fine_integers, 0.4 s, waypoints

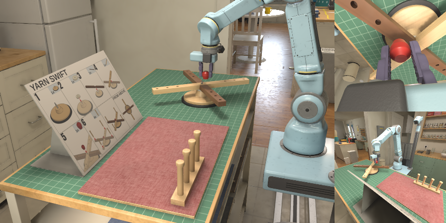R 446 -64 145, 0 0 -100, 100 -7 0, 28. Base. Camera 152 1213 551, 32 -86 -40, -94 -34 -2
44555,-6449,14453,22929,21418,-11,2830,0,0,0

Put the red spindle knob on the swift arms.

47486,-12850,13188,20772,23482,-120,1775,-1,13,0
